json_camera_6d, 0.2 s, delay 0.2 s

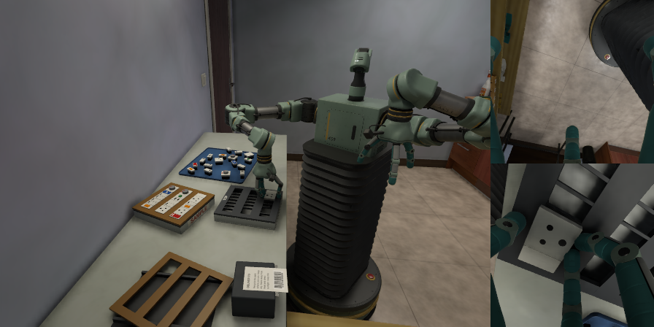R 82 128 1137, 4 92 39, -97 -7 25, 38, tips 0 -59 147, 11 5 147, -9 5 147. L 428 12 812, 1 90 43, -69 -30 66, 142, tips 0 82 147, 71 -41 147, -71 -41 147. Base. Camera 658, -1 -90 -43
{"right": {"position": [0.082, 0.128, 1.137], "rotation": [-0.257, 0.388, -0.885, -0.966, -0.068, 0.251], "gripper": 0.038, "thumb": [0.000, -0.059, 0.147], "index": [0.011, 0.005, 0.147], "middle": [-0.009, 0.005, 0.147]}, "left": {"position": [0.428, 0.012, 0.812], "rotation": [-0.723, 0.306, -0.619, -0.690, -0.302, 0.657], "gripper": 0.142, "thumb": [0.000, 0.082, 0.147], "index": [0.071, -0.041, 0.147], "middle": [-0.071, -0.041, 0.147]}, "base": [0.000, 0.000, 0.000]}

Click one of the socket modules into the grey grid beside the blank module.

{"right": {"position": [0.083, 0.114, 1.130], "rotation": [-0.256, 0.398, -0.881, -0.966, -0.076, 0.246], "gripper": 0.049, "thumb": [0.000, -0.059, 0.147], "index": [0.015, 0.011, 0.146], "middle": [-0.016, 0.011, 0.145]}, "left": {"position": [0.428, 0.012, 0.811], "rotation": [-0.723, 0.307, -0.618, -0.690, -0.303, 0.657], "gripper": 0.142, "thumb": [0.000, 0.082, 0.147], "index": [0.071, -0.041, 0.147], "middle": [-0.071, -0.041, 0.147]}, "base": [0.000, 0.000, 0.001]}
